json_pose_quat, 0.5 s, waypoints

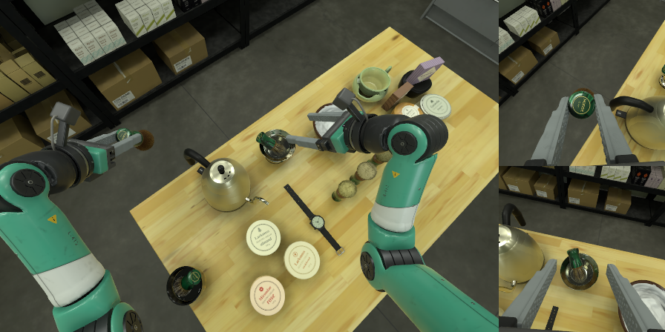R 456 -261 237, 66 26 -71, 37 -93 0, 70. L 588 105 270, 56 -41 -72, -59 -81 0, 33. Base. Head -26 69. Camera 250 -24 736, 33 -16 -93, -44 -90 0
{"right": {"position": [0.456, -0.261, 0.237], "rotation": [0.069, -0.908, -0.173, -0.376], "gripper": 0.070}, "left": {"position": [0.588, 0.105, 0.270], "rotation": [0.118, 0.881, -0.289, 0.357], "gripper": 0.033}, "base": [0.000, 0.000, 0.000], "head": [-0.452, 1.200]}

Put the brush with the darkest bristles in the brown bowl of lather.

{"right": {"position": [0.456, -0.262, 0.238]}, "left": {"position": [0.587, 0.104, 0.271], "rotation": [0.118, 0.880, -0.289, 0.357], "gripper": 0.018}, "base": [0.011, 0.006, -0.254], "head": [-0.450, 1.200]}
